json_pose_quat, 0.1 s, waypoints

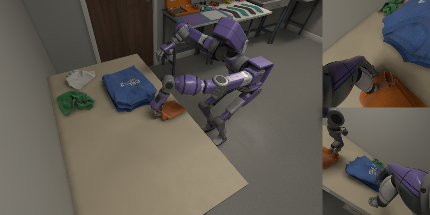R 527 -243 968, 26 1 -97, 97 0 26, 46, tips 15 17 124, 21 77 126, 4 78 126, -13 78 122. L 728 69 839, -27 0 -96, -96 0 27, 8, tips 11 -35 124, 21 -57 125, 4 -59 125, -13 -56 121. Base. Camera 1105 752 1697, -34 -60 -73, -88 48 2
{"right": {"position": [0.527, -0.243, 0.968], "rotation": [0.091, 0.699, 0.703, 0.096], "gripper": 0.046, "thumb": [0.015, 0.017, 0.124], "index": [0.021, 0.077, 0.126], "middle": [0.004, 0.078, 0.126], "ring": [-0.013, 0.078, 0.122]}, "left": {"position": [0.728, 0.069, 0.839], "rotation": [0.095, 0.702, -0.700, -0.096], "gripper": 0.008, "thumb": [0.011, -0.035, 0.124], "index": [0.021, -0.057, 0.125], "middle": [0.004, -0.059, 0.125], "ring": [-0.013, -0.056, 0.121]}, "base": [0.000, 0.000, 0.000]}

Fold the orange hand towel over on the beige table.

{"right": {"position": [0.528, -0.243, 0.968], "rotation": [0.092, 0.694, 0.708, 0.098], "gripper": 0.045, "thumb": [0.015, 0.016, 0.124], "index": [0.021, 0.078, 0.126], "middle": [0.004, 0.078, 0.125]}, "left": {"position": [0.732, 0.068, 0.839], "rotation": [0.084, 0.703, -0.700, -0.090], "gripper": 0.015, "thumb": [0.016, -0.031, 0.125], "index": [0.021, -0.062, 0.126], "middle": [0.004, -0.062, 0.125], "ring": [-0.013, -0.061, 0.121]}, "base": [0.000, 0.001, 0.000]}
